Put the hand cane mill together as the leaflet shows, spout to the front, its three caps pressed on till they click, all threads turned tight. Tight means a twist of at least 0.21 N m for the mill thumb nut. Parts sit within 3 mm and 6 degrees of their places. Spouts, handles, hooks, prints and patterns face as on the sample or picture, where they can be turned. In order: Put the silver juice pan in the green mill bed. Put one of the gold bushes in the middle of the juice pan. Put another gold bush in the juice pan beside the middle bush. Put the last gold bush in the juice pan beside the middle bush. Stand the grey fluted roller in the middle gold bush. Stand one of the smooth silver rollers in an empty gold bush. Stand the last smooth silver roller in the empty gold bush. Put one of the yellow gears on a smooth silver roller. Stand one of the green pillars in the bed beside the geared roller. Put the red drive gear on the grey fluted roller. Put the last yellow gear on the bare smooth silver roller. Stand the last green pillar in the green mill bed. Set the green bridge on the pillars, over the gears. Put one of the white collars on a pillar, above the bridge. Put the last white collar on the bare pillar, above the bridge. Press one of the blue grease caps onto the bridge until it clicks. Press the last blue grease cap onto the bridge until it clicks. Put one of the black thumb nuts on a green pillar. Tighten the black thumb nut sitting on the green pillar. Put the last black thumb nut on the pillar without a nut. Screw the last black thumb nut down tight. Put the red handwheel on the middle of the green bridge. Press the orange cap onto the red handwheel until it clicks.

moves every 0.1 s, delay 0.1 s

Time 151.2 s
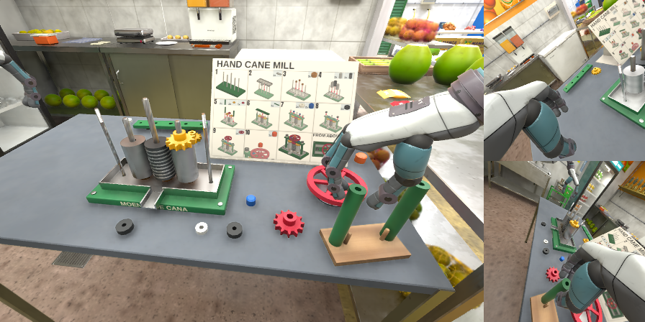C536 R548563313500600500418500557026t522535653i533581655m509582655e663542243 L368548366500600500462500408062t521483653i534401655m509401654e329535241 E507536

Rt500505500i500495500m500495500
Ri500499500m500498499
Rt501514496i499495498m499494497
Rt502524491i498490496m499489495
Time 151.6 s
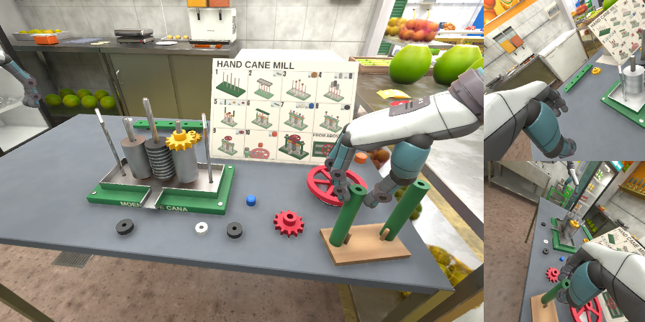C536 R548563313500600500418500557018t522539654i534576655m509578655e663542243 L368548366500600500462500408062t521483653i534401655m509401654e329535241 E507536

Rt503529489i498487495m499486494
Ri498487495
Ri498486495m499484493
hold
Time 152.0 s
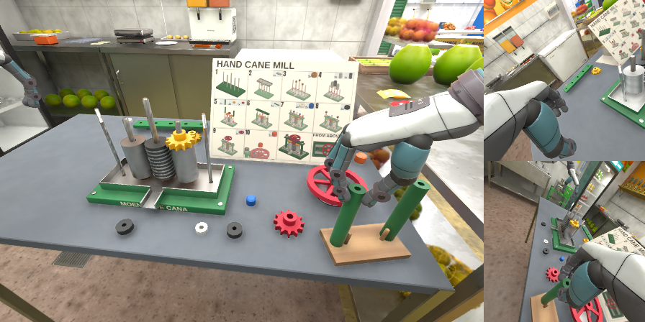C536 R548563313500600500418500557014t522541653i534575654m509577655e663542243 L368548366500600500462500408062t521483653i534401655m509401654e329535241 E507536

hold
R500492500e499492501
R500482500500501500500e498490504
R498469501e496489510
R494460503500502500500e493484517
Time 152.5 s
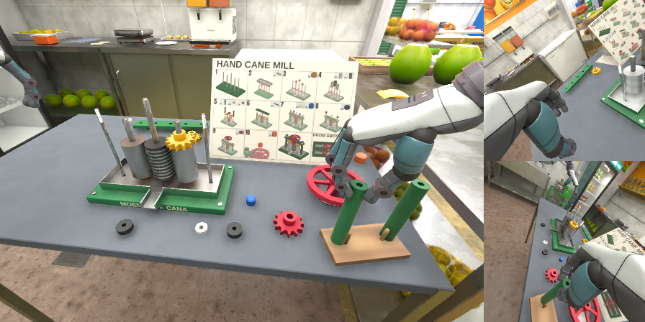C536 R548558313500600500418500558014t522541653i534574654m508577655e662538245 L368548366500600500462500408062t521483653i534401655m509401654e329535241 E507536

R483460511500508500500
R471467518500513500500
R464473523500516500500
R461476524500517500500
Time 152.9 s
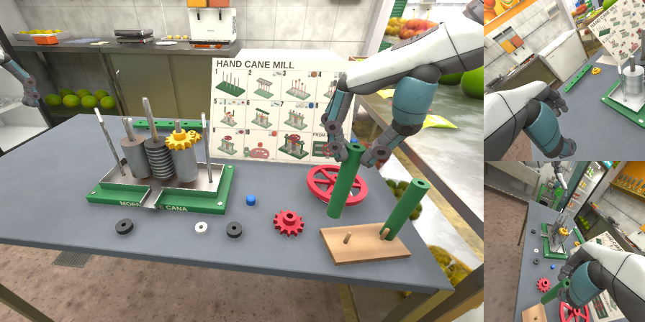C536 R539542319500600500427500568014t522541653i534574654m508577655e654529261 L368548366500600501462500408062t521483653i534401655m509401654e329535241 E508536

R460477523500518500500e466469544
R461477523501518500500
R461476524501518499500
R461477524501518500500
